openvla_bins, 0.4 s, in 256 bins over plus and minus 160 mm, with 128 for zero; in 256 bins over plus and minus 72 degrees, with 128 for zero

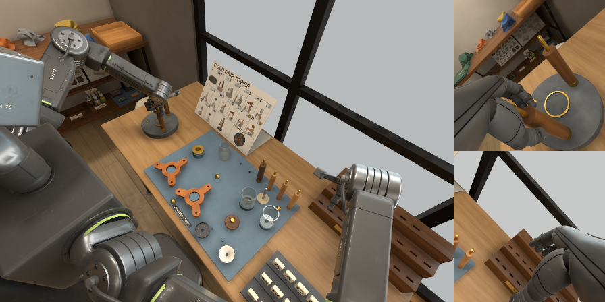R 291 107 545, -3 62 78, 65 -58 49, 81, tips 13 -10 103, 18 89 104, 3 90 105, -11 90 102, -24 88 86. L -320 -180 987, -4 62 79, 71 57 -41, 28, tips 13 -19 104, 20 -60 105, 5 -60 105, -9 -35 52, -18 -33 48. Base. Camera 820, 3 -62 -78

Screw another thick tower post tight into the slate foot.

128 128 128 128 128 128 255 128 128 128 128 128 128 128 128 128 128 128 128 128 128 128 128 127 128 128 130 130 62 128 125 128 128 131 128 128 131 128 128 129 131 128 128 129 128 128 128
